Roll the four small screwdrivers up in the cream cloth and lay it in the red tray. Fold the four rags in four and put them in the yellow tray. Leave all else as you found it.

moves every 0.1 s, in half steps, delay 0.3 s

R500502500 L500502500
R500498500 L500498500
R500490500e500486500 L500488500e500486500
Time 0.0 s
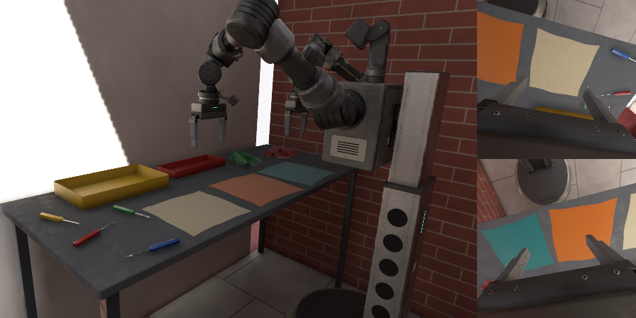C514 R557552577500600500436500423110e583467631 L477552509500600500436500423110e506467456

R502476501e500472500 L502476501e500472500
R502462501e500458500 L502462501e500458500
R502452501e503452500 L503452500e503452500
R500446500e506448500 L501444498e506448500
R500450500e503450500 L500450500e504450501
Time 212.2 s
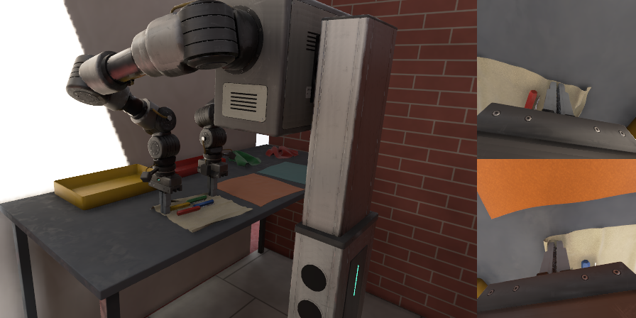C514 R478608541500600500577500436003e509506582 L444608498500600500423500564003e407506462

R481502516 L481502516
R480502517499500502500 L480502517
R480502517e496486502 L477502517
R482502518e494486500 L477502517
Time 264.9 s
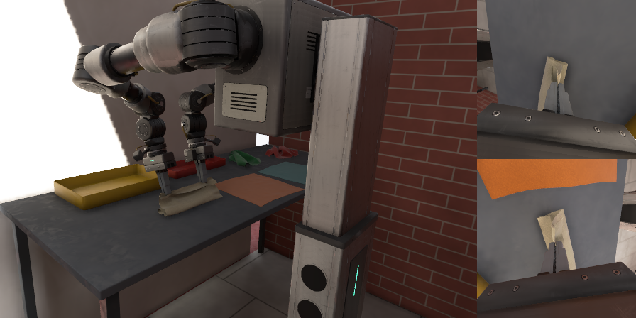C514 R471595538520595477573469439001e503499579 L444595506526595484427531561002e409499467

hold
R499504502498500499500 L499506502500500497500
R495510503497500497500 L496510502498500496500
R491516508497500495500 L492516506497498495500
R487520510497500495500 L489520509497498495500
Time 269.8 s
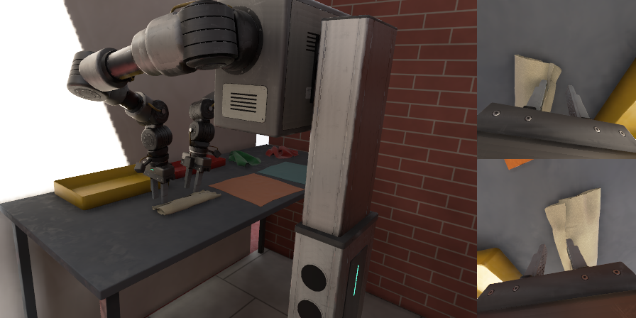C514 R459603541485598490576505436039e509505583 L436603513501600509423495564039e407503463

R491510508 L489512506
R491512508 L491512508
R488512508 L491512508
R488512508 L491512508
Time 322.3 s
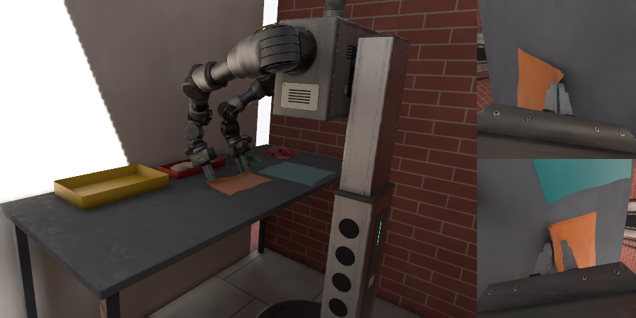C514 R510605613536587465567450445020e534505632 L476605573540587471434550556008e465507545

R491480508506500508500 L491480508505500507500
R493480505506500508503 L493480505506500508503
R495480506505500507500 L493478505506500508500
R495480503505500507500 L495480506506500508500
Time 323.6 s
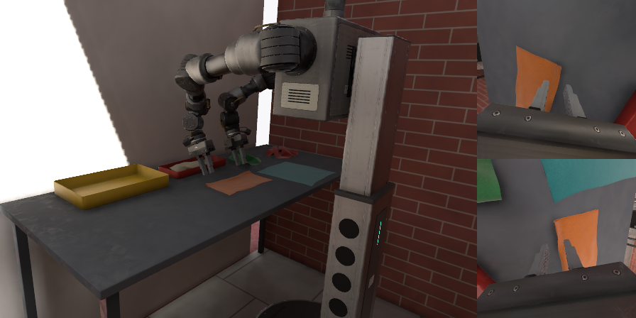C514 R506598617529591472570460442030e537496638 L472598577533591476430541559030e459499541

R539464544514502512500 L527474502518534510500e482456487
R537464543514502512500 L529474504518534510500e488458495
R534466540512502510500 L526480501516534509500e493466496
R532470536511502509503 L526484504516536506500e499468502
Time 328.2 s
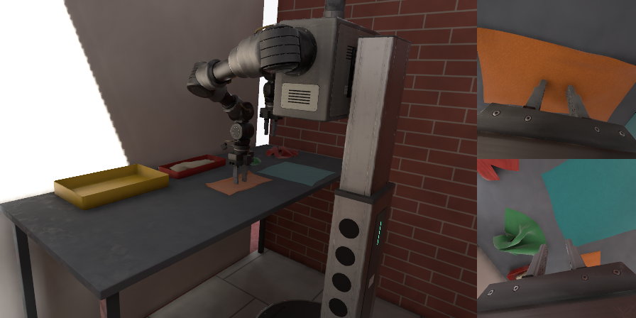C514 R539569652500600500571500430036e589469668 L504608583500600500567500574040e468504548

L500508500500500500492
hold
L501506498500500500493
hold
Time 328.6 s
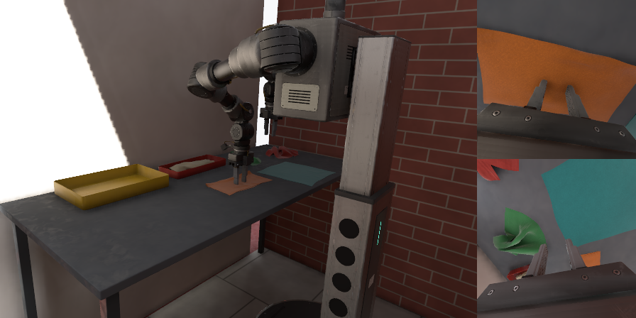C514 R539569652500600500571500430036e589469668 L504608583500600500567500574032e468505548

L500506500500500500493
hold
L498508499500500500493
hold
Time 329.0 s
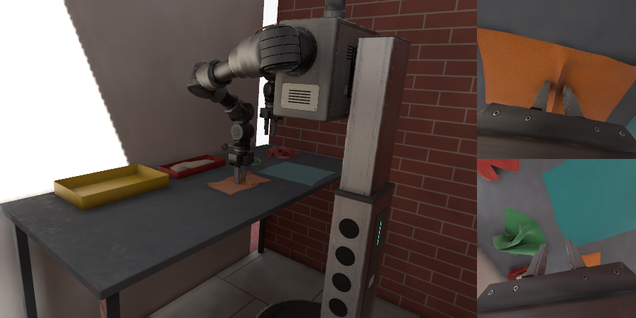C514 R539569652500600500571500430036e589469668 L504608583500600500567500574026e468505548

L498506499500500500494
L498506499500500500494
L500506500500500500495
hold
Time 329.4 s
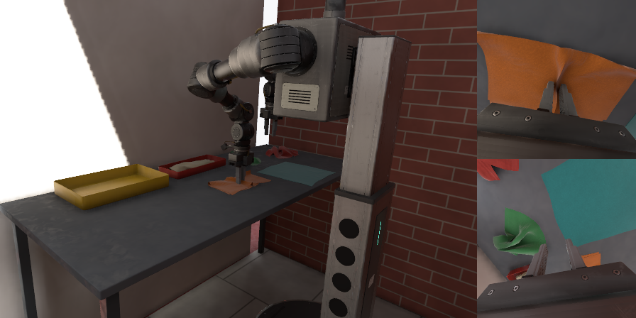C514 R539569652500600500571500430036e589469668 L504608583500600500567500574013e468505548

hold
L500508500
hold
hold
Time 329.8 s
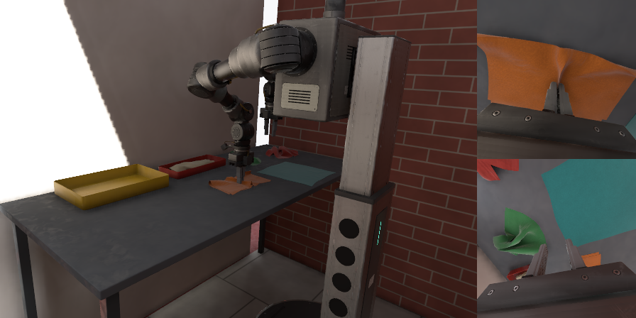C514 R539569652500600500571500430036e589469668 L504608583500600500567500574002e468505548

L498506499
hold
hold
L500506500500500500510
L500506500500500500506
hold
hold
L500506497500500500508
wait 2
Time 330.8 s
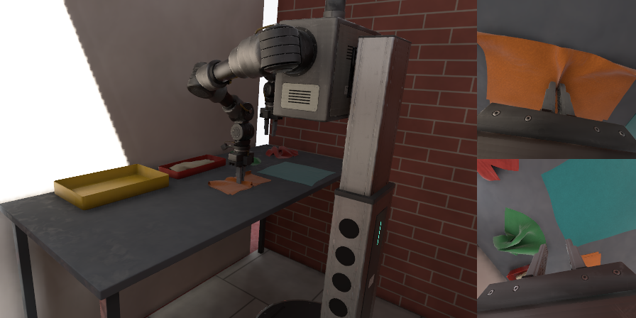C514 R539569652500600500571500430036e589469668 L504608583500600500567500574006e468505548

L500506500
L500504500498500499507
hold
L500506500500500500507
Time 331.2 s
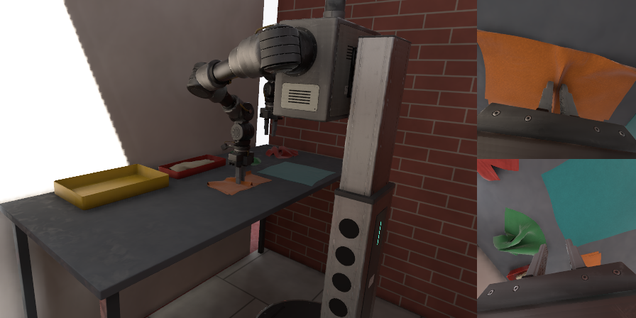C514 R539569652500600500571500430036e589469668 L504608583500600501567500574014e468505548

hold
L500506497500500500507
hold
L498504499500500500507
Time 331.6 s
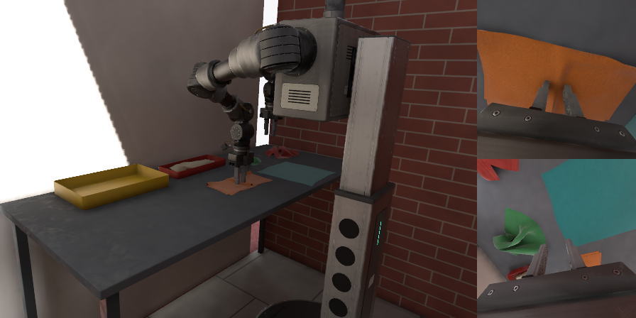C514 R539569652500600500571500430036e589469668 L504608583500600500567500574028e468505548

L500506500
hold
L496504502
L492506506
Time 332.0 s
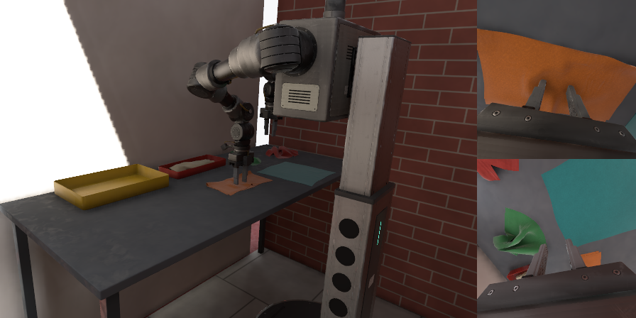C514 R539569652500600500571500430036e589469668 L504608583500600500567500574041e468505548

L488506508
L488504508
L489506506
L489506509
L489504509
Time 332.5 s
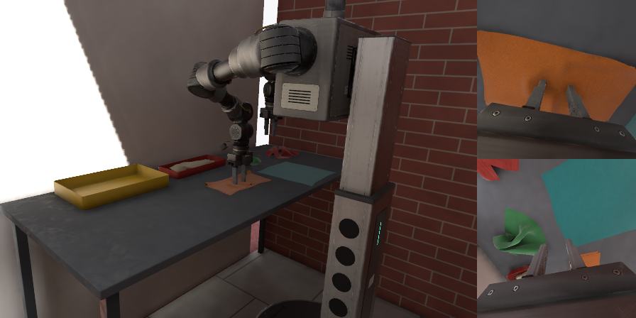C514 R539569652500600500571500430036e589469668 L503608584500600500567500574041e468505548

L489506509
L493506505
hold
hold
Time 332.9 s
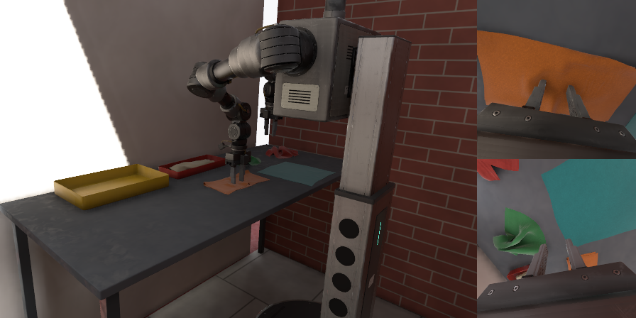C514 R539569652500600500571500430036e589469668 L501608586500600500567500574041e468504548

R490506484500504500500 L497492500500498500500
R479510466500508500504 L494478498500494500497
R469514441499512502500 L487462494500490500500
R463516426500516503500 L479456487500488497500
R462520415499518504500 L469460478497482495500
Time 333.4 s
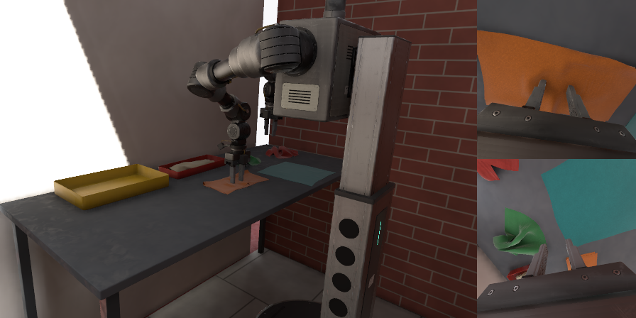C514 R538569651500600500570500428036e587470668 L501607586500600500567500575041e467503548

R464520413496518507500e442516482 L460470470495478493500
R464520413493516508500 L453478465497476492500
R465520415495516509500 L451480465497474492500
R465520412495516509500 L449482464495474490503
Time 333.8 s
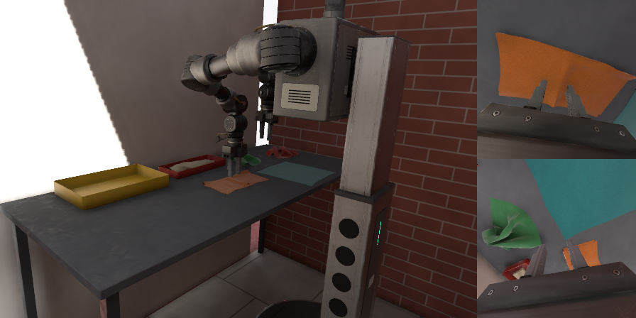C514 R532572638498600500563501422040e578473666 L497599584502600500560499580038e462499545

R467520413495516509500 L449484464495474490500
R465520412493516508500 L449484461496472489500
R465520415495516509500e437524466 L449484461497472492500
R464520416495518509500e436522461 L449486464497474492500
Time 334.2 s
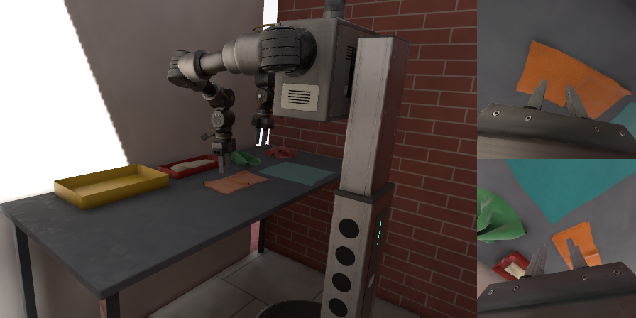C514 R525576621492600497553501415040e567477662 L487595577507600498545499589038e452496535

R464520416495518509500 L452486467497474492500
R461518416496516507500 L455486469497474492500
R458516417495516506500 L458486472497474495500e475484455
R454514421496516505500 L460488476498476496500
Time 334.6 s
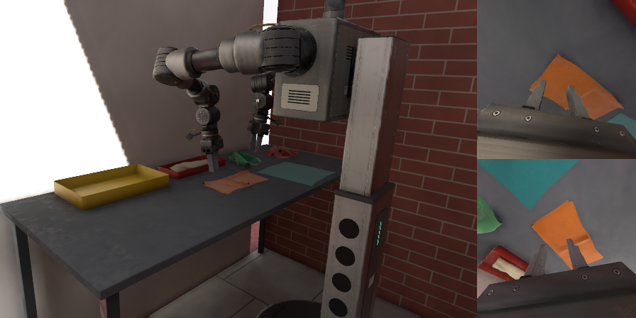C514 R517580604486599495543501410040e554483654 L477591570514599497527499596041e443494523

R450514423499518504500 L466490478498476496500
R448512426500516503500e435512425 L473494485500478497500
R444510428499516502500e441506425 L475494489498478499500
R442508429500516500500 L478494492500480500500
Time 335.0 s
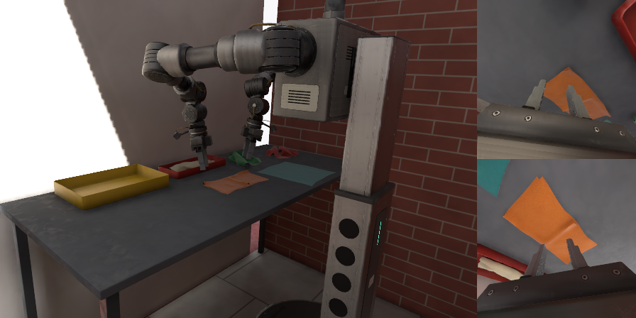C514 R509583587481598494531500405040e540489643 L468588564519598499509500600041e438492513

R444508433500516500500 L480494493500480500500
R458506448500512500500 L487498494500484500500
R474504469500508500500 L490500497500490500500
R490504487499504502500
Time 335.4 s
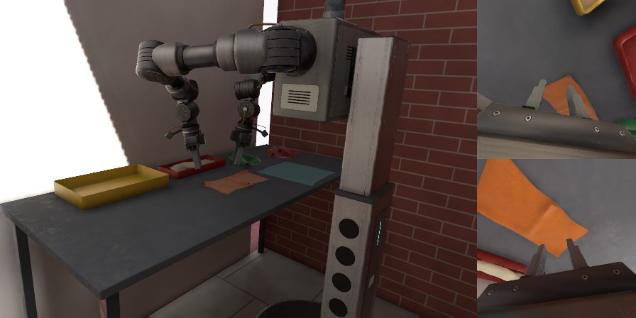C514 R497584572480598496520500402040e528491628 L462586561521598501494500600041e435491507

hold
R502502501 L502502501
hold
hold
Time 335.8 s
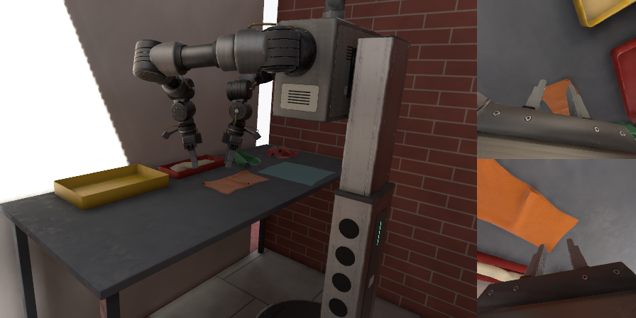C514 R491585565479598497513500401040e523493619 L460586560521598503486500599041e434491505

hold
hold
B500500497
B500500491
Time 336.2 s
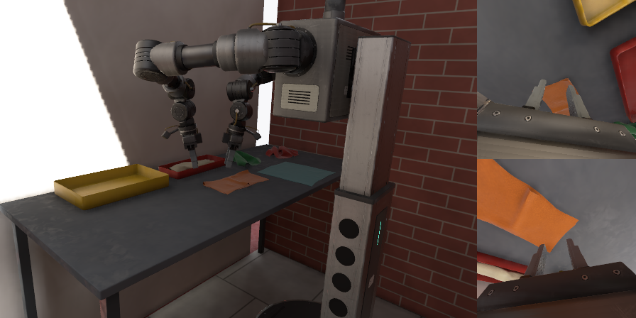C514 R491585565479598497514500401040e523493620 L460586560521598503486500599041e434491505

B500500483
B501500476
B501500469
B501500462
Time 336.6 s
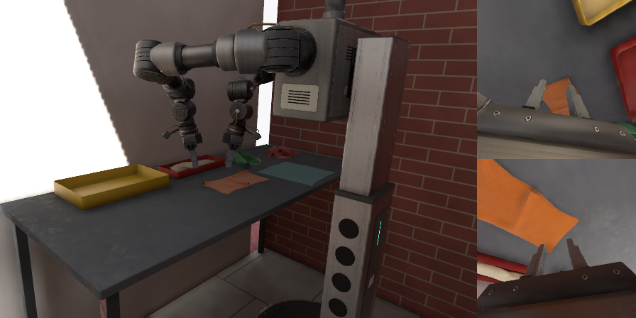C514 R491585566479598497512500401040e525493621 L461586562521598503488500599041e434491508

R502502501 L502502501 B501500456
B502500451
R502502501 L502502501 B502500445
B502500439
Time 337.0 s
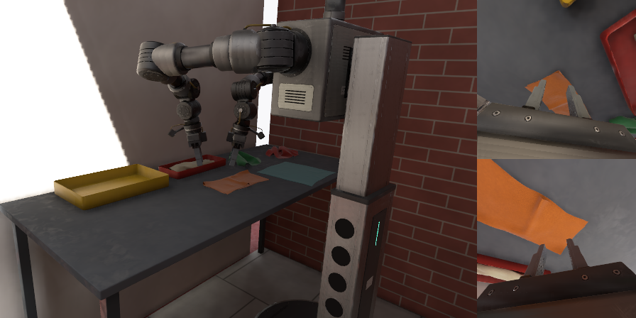C514 R496585573479598499504500400040e533493624 L464586572521598501495500600041e434491518

B501500434
L503500503 B502500430
R503502500 B502500426
B502500422
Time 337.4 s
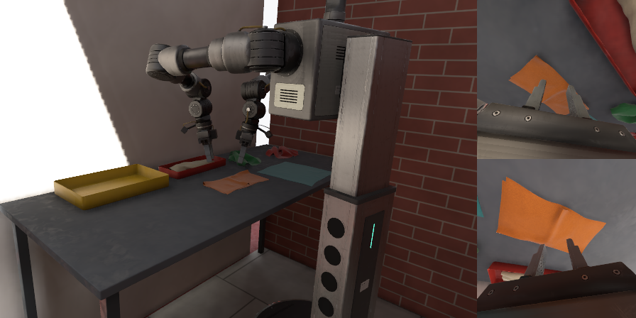C514 R505585586479598502489500401040e550493631 L474586589521598498511500599041e436491541

B502500418
B502500416
B502500414
B502500412
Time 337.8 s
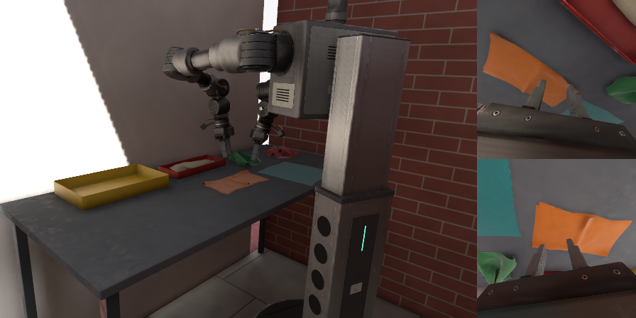C514 R521585600480598506468500405040e575493635 L492585610520598494531500595041e444491571

R501500498 B503500410
B503500410
B503500411
B502500410
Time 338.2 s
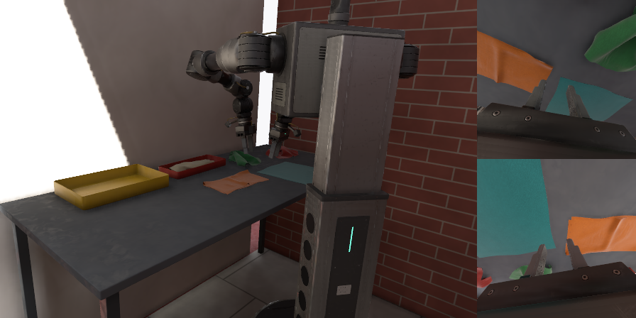C514 R543585612482598511446500416040e603493633 L517585629518598489554500584041e462491603

B502500413
B502500415
B503500416
B503500419
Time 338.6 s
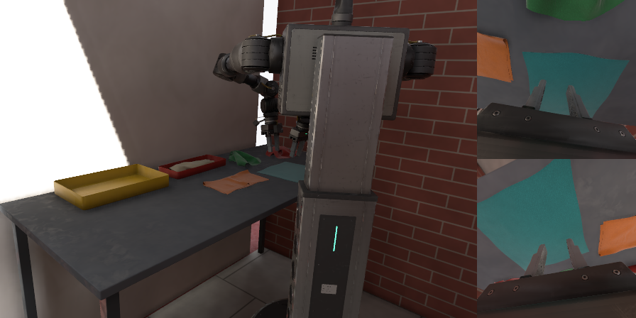C514 R569585619486598515426500432040e633493623 L548586642514598485573500568041e488491631

B502500423
B502500427
B502500430
B502500437
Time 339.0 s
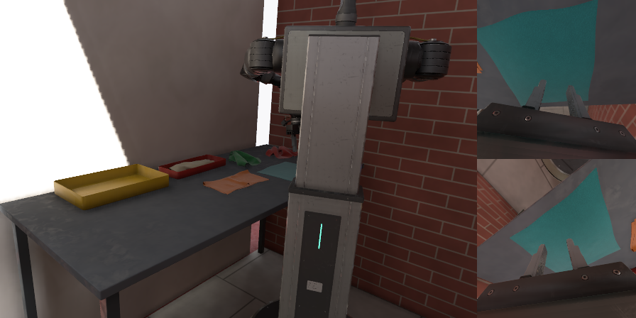C514 R597585618490598519411500454040e661493604 L583585646509598481589500546041e525491653

B502500440
B502500447
R499502502 L497502500 B501500452
B501500458
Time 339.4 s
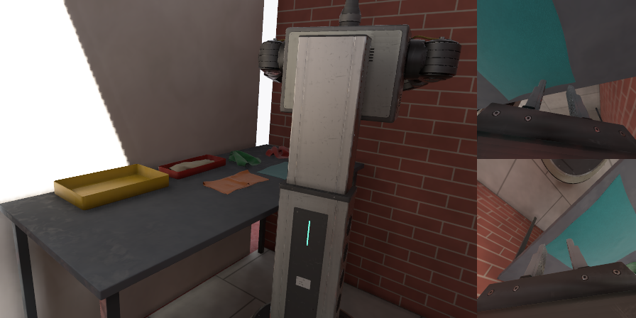C514 R616585613494598520404500473040e676493587 L608585643506598480596500528041e552491661

B501500465
B501500471
R497502500 B501500479
B501500486
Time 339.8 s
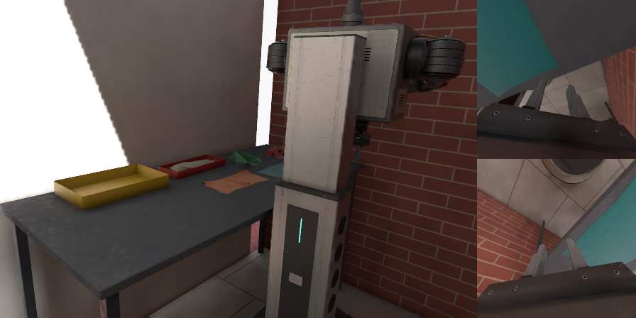C514 R627585608496598521401500484040e683493577 L622585639503598480599500516041e566491663

R497502500 L497502500 B500500493
B496500497
L497502500 B488500500
B477500501
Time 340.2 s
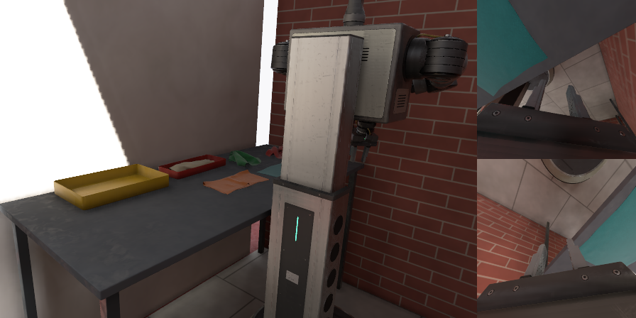C514 R633585605498598521400500491040e686493570 L630585636502598479600500509041e576491664

B466500501
B454500501
B445500501
B439500501
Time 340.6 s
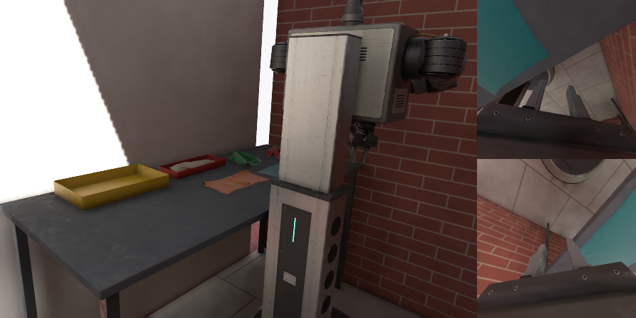C514 R631585602498598521400499492040e684493566 L628586633502598479600500509041e574491661

B434500500
B431500500
B430500499
B433500499
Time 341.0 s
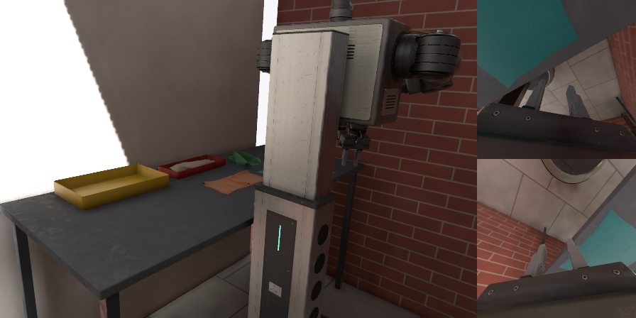C514 R616585586498598521400500492040e669493551 L613586617502598479600500509041e559491645

B435500499
B441500500
B449500500
B458500500
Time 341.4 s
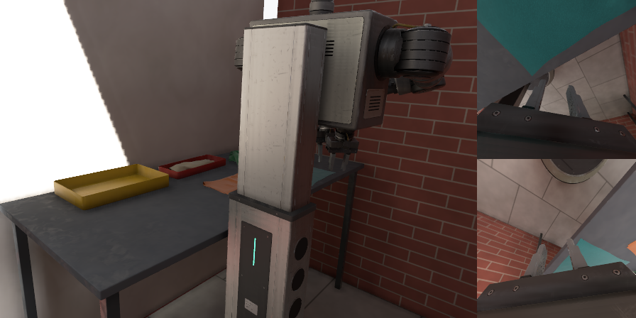C514 R597585564498598521400500492040e650493529 L594585595502598479600500509041e540491624

B469500500
B481500500
B493500501
B499500508
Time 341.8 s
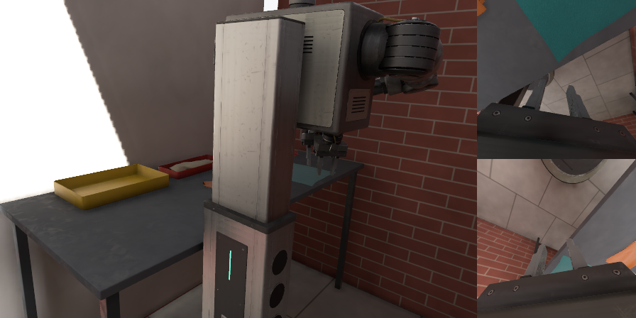C514 R582585548498598521400500492040e635493513 L579585579502598480600500508041e525491608

B501500520
B501500536
R494500500 L494500500 B502500550
B502500562
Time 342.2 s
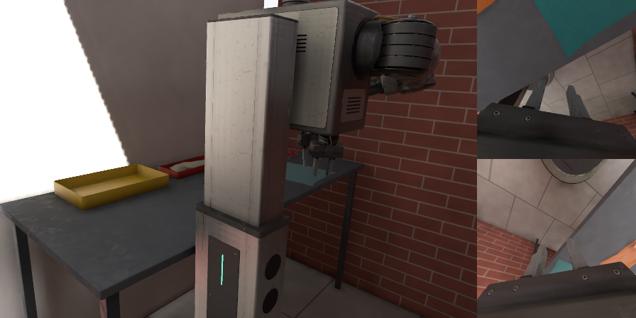C514 R578585545498598521400500491040e632493511 L576585576502598480600500509041e521491604

R496502502 L496502502500498500500 B502500569
B502500574
L498502499 B503500577
B503500578
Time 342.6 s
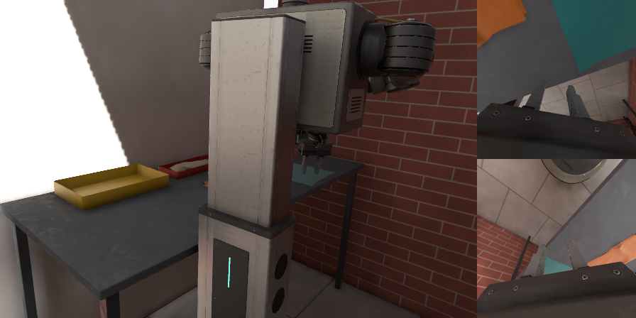C514 R567585552495598521402500478040e624493525 L560585582505598480597500522041e502491603

B502500574
B502500566
B502500558
B501500546
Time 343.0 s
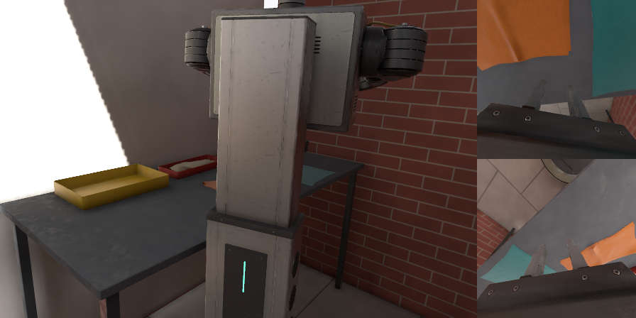C514 R546585560491598519410500457040e608493546 L533586588509598481590500544041e472491596

L504502501 B501500533
B500500518
R503502500 L504502498 B504500511
L506502500 B515500519
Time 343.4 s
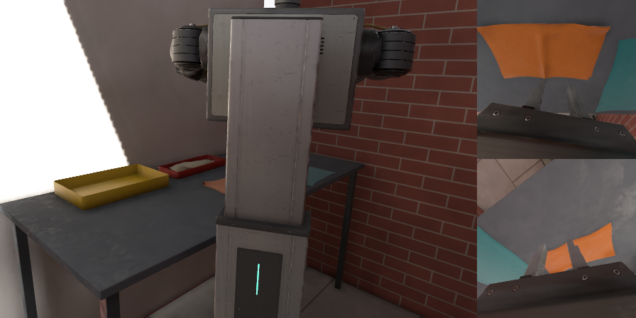C514 R529585563488598517418500442040e593493560 L511586589512598483581500558041e450491586

L502502501 B530501536
B538501548
R495508509498500499500 B536501546
B525501532
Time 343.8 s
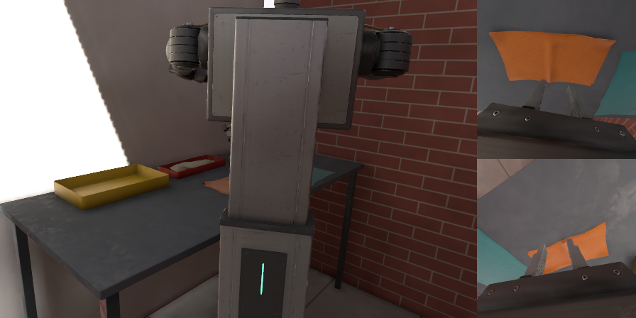C514 R525585565487598517421500438040e588493566 L506585589513598484578500562041e444492584

hold
R507494485 L507492485
L509492484
hold
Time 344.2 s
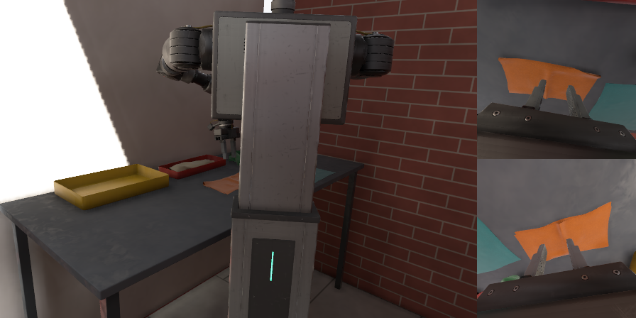C514 R513586580485598514429500429040e576493586 L491587602515598485570501572041e431491587

hold
hold
hold
hold
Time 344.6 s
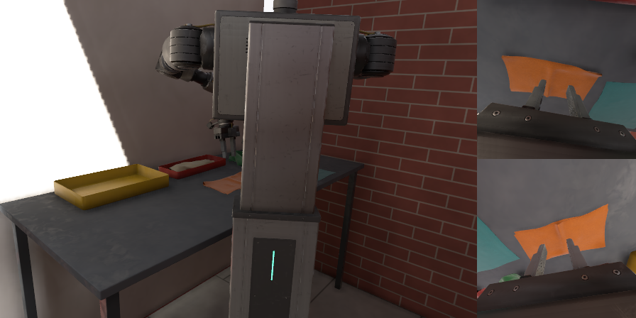C514 R514584577485598515430500429040e576493586 L492584599515598486570500572041e432491587

R501498493
hold
R499504502
R499514502 L499514502
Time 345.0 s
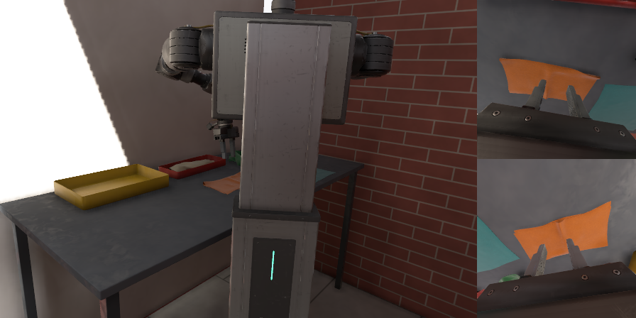C514 R514585579485598515429500429040e577493586 L491586601515598485570500572041e432491587

R498524499500498500503 L498524496
R497538495 L498538487500498500500
R494548495500496500500 L497548485500498500503
R492558493 L496556483500496500500
